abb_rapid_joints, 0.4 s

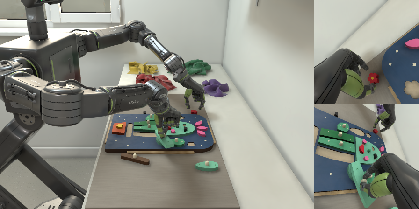R joints 96 36 -104 96 107 -45 -21, 489 -51 887, -1 -1 -100, 28 96 -1, 1, tips 15 36 124, 16 58 125, 7 45 64, -10 43 57, -22 42 52. L joints 99 51 -116 97 57 -52 70, 574 272 849, 0 0 -100, -99 -13 0, 22, tips 15 -21 124, 15 -73 125, 6 -44 74, -10 -40 66, -22 -39 59. Torso joints 356. Base. Camera 646 -957 1433, -18 89 -43, 98 20 1
T_ROB_R: MoveAbsJ [96.3,36.0,-104.1,95.7,107.0,-44.6,-21.2], vmax, fine, tool0;
T_ROB_R: g_MoveTo 0.5;
T_ROB_R: Set_thumb [15.0,36.0,124.1];
T_ROB_R: Set_index [15.8,58.2,125.3];
T_ROB_R: Set_middle [6.7,44.7,63.7];
T_ROB_R: Set_ring [-10.3,43.1,56.8];
T_ROB_R: Set_little [-22.1,41.9,51.7];
T_ROB_L: MoveAbsJ [99.3,50.5,-115.7,97.0,57.0,-52.5,70.2], vmax, fine, tool0;
T_ROB_L: g_MoveTo 21.6;
T_ROB_L: Set_thumb [14.9,-21.5,124.1];
T_ROB_L: Set_index [15.3,-72.5,125.3];
T_ROB_L: Set_middle [6.2,-43.6,73.9];
T_ROB_L: Set_ring [-10.1,-40.1,66.2];
T_ROB_L: Set_little [-21.7,-38.9,59.4];
Set_torso [355.9];
Set_base [0.0,0.0,0.0];

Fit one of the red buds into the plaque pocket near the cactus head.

T_ROB_R: MoveAbsJ [91.1,28.5,-96.4,88.4,121.0,-60.1,-55.5], vmax, fine, tool0;
T_ROB_R: g_MoveTo 0.0;
T_ROB_R: Set_thumb [16.0,41.3,123.1];
T_ROB_R: Set_index [16.8,54.2,124.3];
T_ROB_R: Set_middle [6.7,44.8,65.7];
T_ROB_R: Set_ring [-10.3,41.8,58.9];
T_ROB_R: Set_little [-21.1,40.9,52.7];
T_ROB_L: MoveAbsJ [99.8,50.7,-115.6,97.2,57.5,-52.8,69.8], vmax, fine, tool0;
T_ROB_L: g_MoveTo 21.3;
T_ROB_L: Set_thumb [14.8,-21.7,124.1];
T_ROB_L: Set_index [15.2,-72.1,125.3];
T_ROB_L: Set_middle [6.2,-43.8,73.4];
T_ROB_L: Set_ring [-10.2,-40.0,66.2];
T_ROB_L: Set_little [-21.4,-38.9,59.3];
Set_torso [352.1];
Set_base [0.0,-0.1,0.0];
